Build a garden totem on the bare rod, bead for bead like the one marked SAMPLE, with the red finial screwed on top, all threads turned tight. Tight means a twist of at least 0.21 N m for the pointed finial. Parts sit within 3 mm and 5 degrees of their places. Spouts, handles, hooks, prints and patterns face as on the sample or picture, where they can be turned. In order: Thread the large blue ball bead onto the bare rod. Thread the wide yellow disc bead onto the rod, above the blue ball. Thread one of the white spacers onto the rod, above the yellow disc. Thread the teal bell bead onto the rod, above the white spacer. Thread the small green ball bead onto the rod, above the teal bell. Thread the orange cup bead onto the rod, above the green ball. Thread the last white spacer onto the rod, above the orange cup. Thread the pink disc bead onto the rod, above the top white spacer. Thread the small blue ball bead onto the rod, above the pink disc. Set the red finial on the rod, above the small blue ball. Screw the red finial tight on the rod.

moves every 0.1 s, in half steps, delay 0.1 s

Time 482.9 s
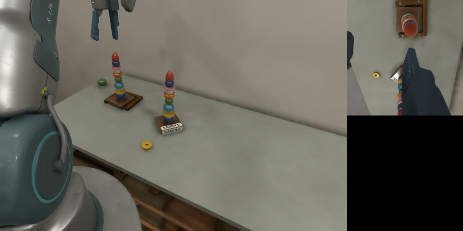C537 R444560462500600499574500567070e449482368

done
